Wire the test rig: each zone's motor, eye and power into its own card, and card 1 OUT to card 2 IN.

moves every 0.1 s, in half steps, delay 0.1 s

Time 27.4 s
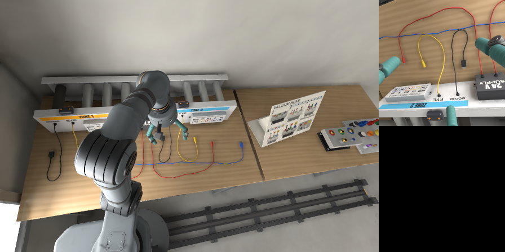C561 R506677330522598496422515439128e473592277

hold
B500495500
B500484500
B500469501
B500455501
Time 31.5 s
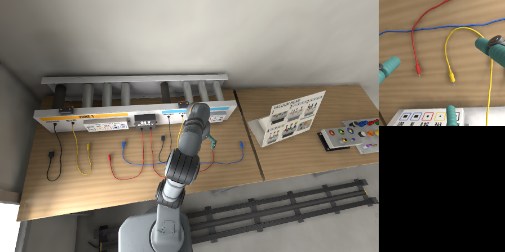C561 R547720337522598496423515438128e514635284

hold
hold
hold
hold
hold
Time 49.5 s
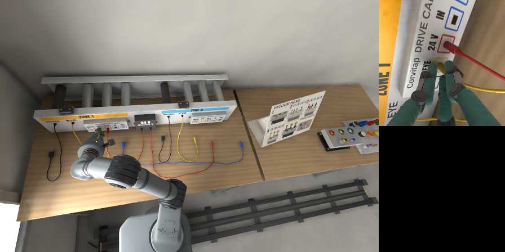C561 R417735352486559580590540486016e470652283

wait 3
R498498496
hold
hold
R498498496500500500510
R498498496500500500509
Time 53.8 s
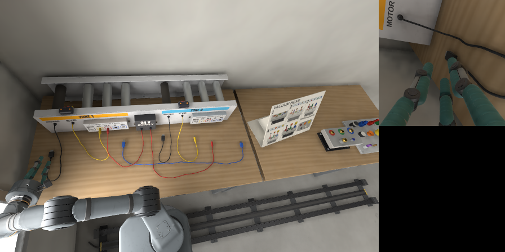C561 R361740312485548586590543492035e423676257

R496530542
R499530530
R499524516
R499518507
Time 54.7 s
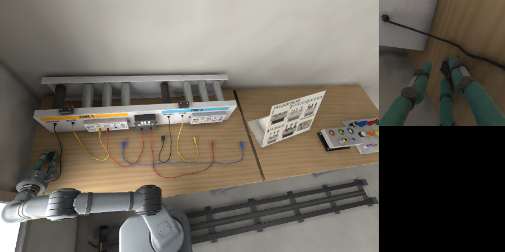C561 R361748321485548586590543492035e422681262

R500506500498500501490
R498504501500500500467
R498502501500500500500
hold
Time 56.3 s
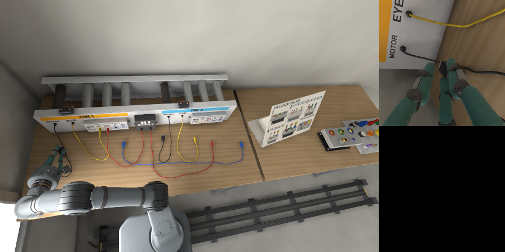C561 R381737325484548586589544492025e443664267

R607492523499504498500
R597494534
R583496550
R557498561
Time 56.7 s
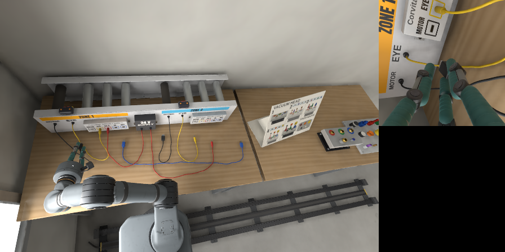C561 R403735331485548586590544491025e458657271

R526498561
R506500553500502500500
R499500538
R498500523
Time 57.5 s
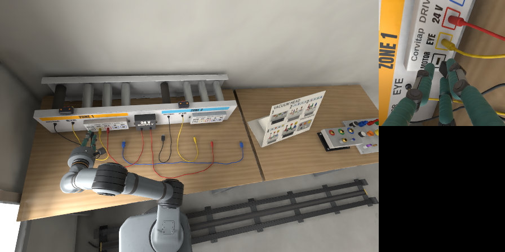C561 R408735345486549586589544490025e460657278

hold
R499500507503500501500
R497500513
R498500514503500501500
R499498512
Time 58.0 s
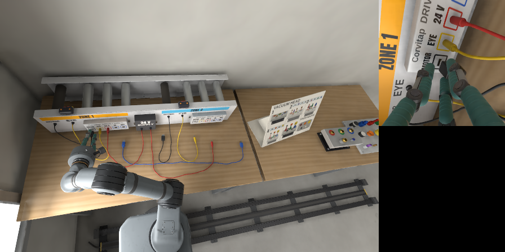C561 R407735347486547587589544491025e460658279

R498498510
R499498512
R500500518
R503500523
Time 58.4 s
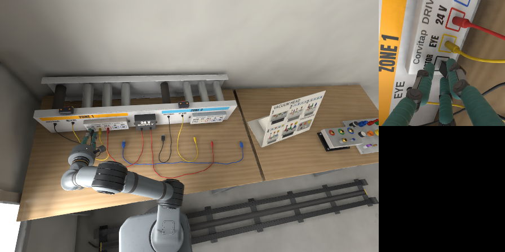C561 R407735349485548587589544491025e460658280

R504500530
R505502533
R504502531
hold
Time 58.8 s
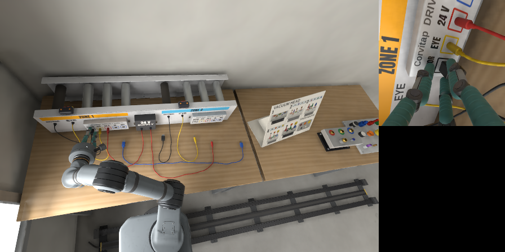C561 R407735350485548586589544491025e460658281

R503502523
R502500513
R500500504
R499500498
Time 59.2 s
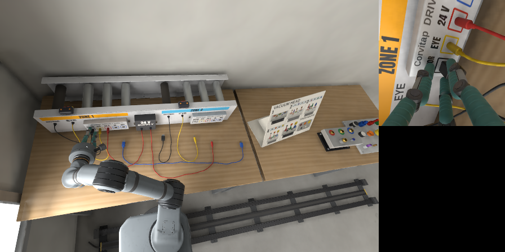C561 R407735350485548586589544491025e460658281

hold
hold
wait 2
R499498498
R498498496
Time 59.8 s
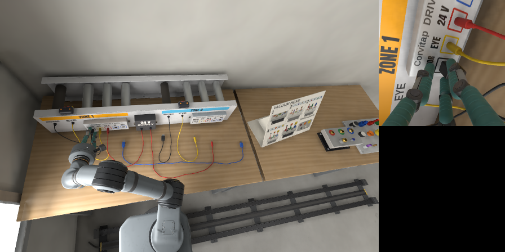C561 R407735350485547587589544491025e460658280

hold
hold
R498498496500500500510
R498498496500500500509
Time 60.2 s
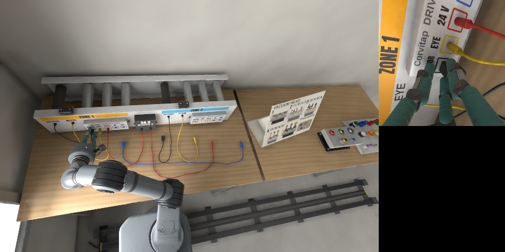C561 R407734350486547587589544491026e460658280

hold
hold
R503498492
R507490479
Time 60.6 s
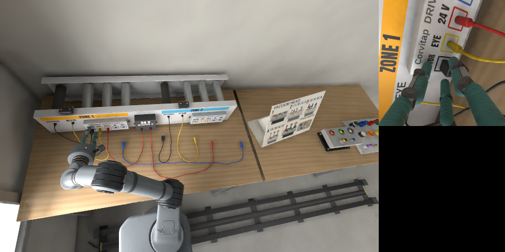C561 R407734349486547587589544491034e460658280

R517480458
R533474441
R558480438497502499500
R586494448495506498500
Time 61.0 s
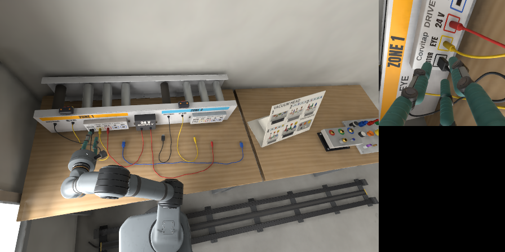C561 R414730338485548587589544491034e466652274

R602506463495508498500
R609516473495510498500
R604522475493510499500
R592530474493510499500
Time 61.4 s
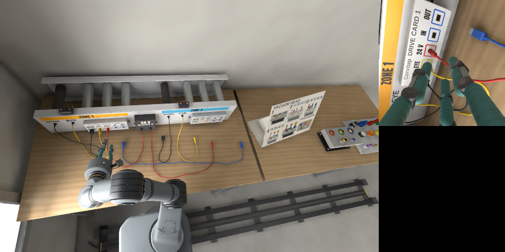C561 R436732331490551585589543485034e478647270

R568534475493510499500e521502488
R537534480495508498500
R515526486495506498500
hold
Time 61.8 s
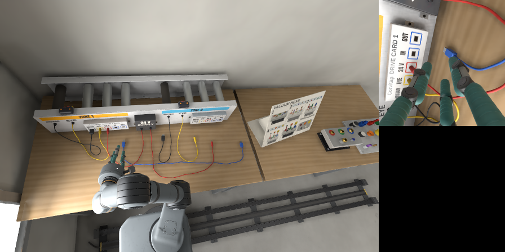C561 R446738327494554584588542479034e480648268

hold
hold
R500500500
R500504509500500500495
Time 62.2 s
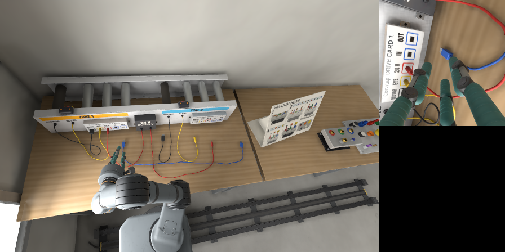C561 R446739326495555584588542478034e479648268

R503510523
R505516538
R506522548
R505526547500502500500
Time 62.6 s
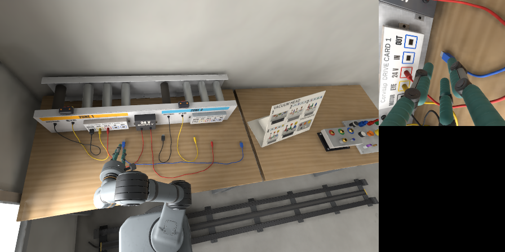C561 R446742334495555584588542478029e478650272

R504530534
R501526520
R501520511
R502512504
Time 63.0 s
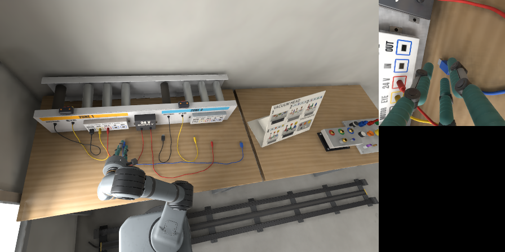C561 R447748339496555584588542477029e475654275

R500506500
hold
hold
R500502500500500500471
hold
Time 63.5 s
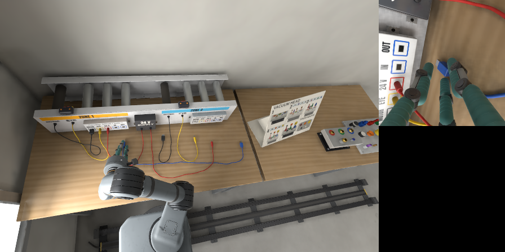C561 R447748339496554584588542477029e474654275

R500500500
hold
hold
hold
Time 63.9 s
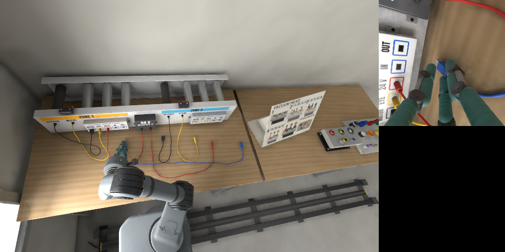C561 R447748339496554584588542477020e474654275

hold
hold
R500492500
R500478500500498500500
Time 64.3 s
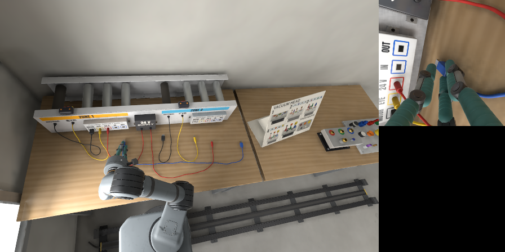C561 R447748339496554584588542477019e475654275

R503458505500496500500
R506440517500492500500
R507442532500488500500
R503462547500486500500
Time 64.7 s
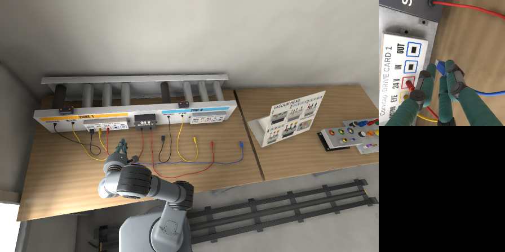C561 R448738341492555583589542481019e486646277

R501484551502490499500
R497496539502492499500
R495498522
hold
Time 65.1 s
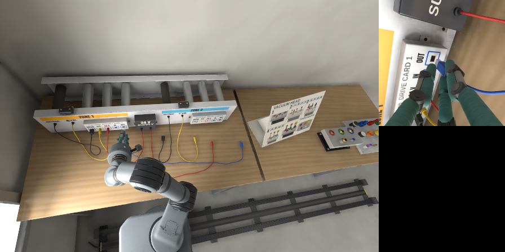C561 R448735350487555583590541487019e490646281

R501500502
hold
hold
hold
R499500503
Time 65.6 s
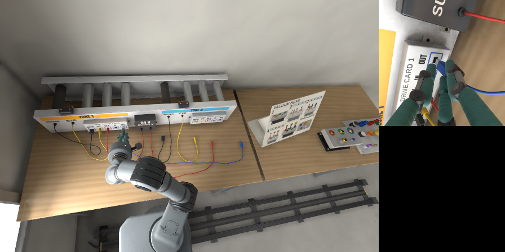C561 R447735351486555583590541488019e490646281

R498500505
R498500510
R497500513
R496500515
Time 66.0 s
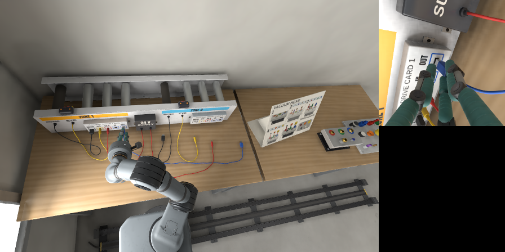C561 R447735353486555583590541487019e490646282

R497500517
R498500519
R501500524501500502500
R502500526
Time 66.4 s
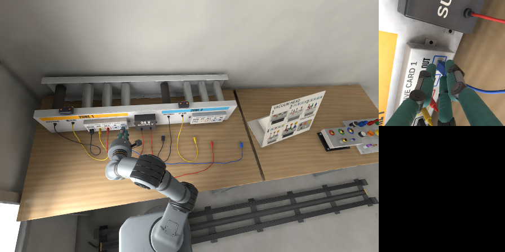C561 R447735355486555582590541488019e490646283

R502502530
R504502525
R504502525
R503500519
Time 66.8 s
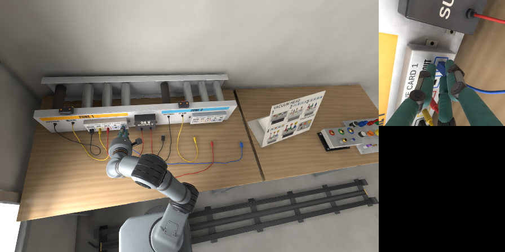C561 R447735356485556582590541488019e491646284

R501500511
R500500504
R499500498
hold
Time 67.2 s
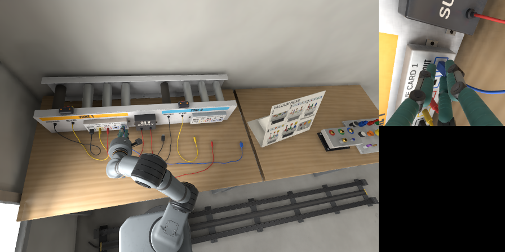C561 R447735356486555582590542488019e490646283

hold
R499498498500500500510
R499498498500500500509
hold
